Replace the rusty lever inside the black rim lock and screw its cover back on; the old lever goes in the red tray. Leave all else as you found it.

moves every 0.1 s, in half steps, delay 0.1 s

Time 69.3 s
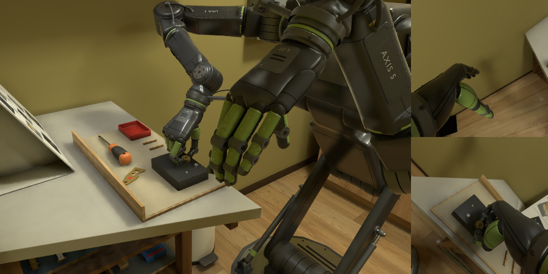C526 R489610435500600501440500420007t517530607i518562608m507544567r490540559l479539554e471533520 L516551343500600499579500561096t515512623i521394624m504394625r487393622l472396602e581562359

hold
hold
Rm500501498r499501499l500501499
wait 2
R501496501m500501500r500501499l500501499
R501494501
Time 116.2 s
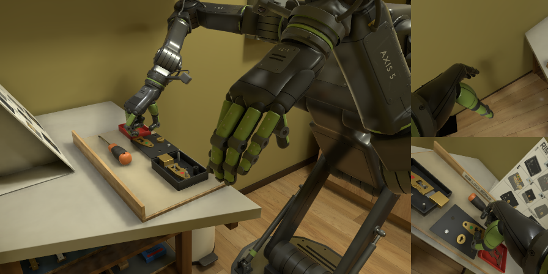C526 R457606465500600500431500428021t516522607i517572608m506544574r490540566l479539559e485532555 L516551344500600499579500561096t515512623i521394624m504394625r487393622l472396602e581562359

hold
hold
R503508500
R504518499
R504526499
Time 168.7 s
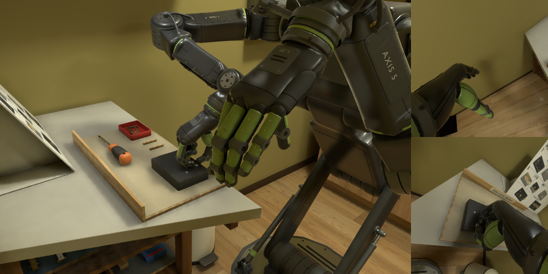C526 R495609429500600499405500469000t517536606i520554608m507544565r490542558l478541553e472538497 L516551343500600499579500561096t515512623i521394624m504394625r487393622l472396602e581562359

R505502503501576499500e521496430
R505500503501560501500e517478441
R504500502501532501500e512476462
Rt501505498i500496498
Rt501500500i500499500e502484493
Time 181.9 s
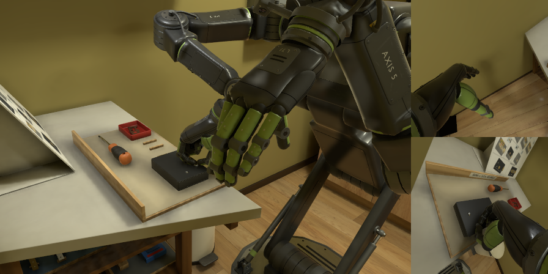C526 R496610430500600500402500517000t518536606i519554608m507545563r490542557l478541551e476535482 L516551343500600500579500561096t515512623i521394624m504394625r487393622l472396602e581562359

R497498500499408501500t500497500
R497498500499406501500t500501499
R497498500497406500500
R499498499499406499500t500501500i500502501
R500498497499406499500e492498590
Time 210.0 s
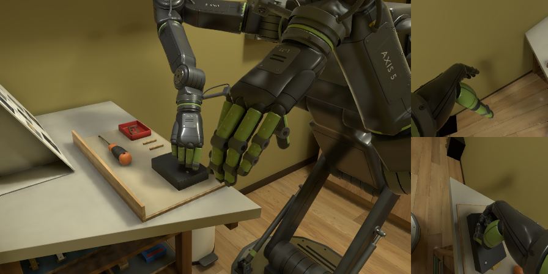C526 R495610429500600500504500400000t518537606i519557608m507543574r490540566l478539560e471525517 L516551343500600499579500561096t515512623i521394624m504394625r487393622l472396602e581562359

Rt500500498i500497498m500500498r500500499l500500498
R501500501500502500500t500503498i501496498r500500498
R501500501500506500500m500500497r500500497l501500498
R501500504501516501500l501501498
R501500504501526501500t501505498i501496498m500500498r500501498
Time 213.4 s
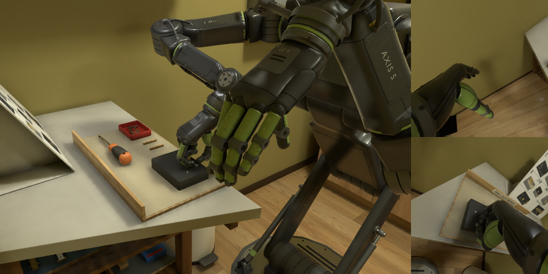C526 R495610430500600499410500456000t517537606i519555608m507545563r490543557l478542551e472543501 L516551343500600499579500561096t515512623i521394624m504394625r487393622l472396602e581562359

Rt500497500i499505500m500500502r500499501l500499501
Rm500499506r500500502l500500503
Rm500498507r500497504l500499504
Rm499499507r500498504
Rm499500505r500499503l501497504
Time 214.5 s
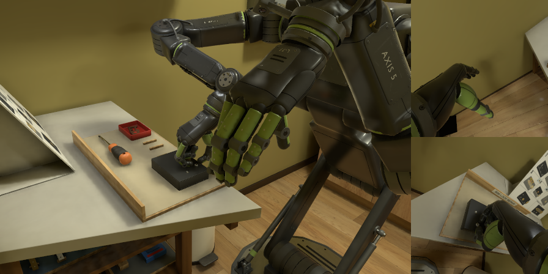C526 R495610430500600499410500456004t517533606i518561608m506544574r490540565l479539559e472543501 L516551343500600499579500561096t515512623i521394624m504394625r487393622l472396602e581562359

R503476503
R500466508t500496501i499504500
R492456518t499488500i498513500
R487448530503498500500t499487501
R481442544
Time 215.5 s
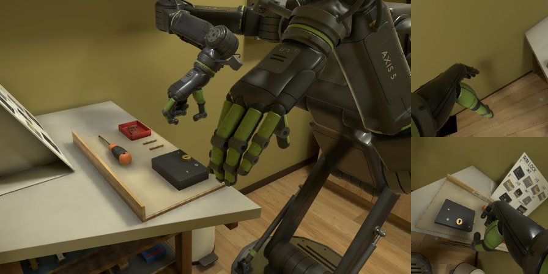C526 R488587446500600500411500455024t516520606i516574608m506544574r490540566l478539560e472530522 L516551343500600499579500561096t515512623i521394624m504394625r487393622l472396602e581562359

R495484515
hold
hold
hold
hold
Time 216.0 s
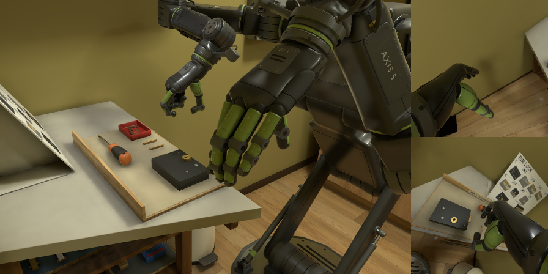C526 R487584449500600500411500455024t516520606i516574608m506544574r490540566l478539560e473529528 L516551343500600499579500561096t515512623i521394624m504394625r487393622l472396602e581562359

hold
hold
hold
hold
hold
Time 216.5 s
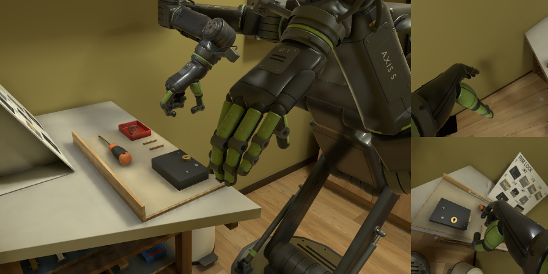C526 R487584449500600500411500455024t516520606i516574608m506544574r490540566l478539560e473529528 L516551343500600499579500561096t515512623i521394624m504394625r487393622l472396602e581562359

done
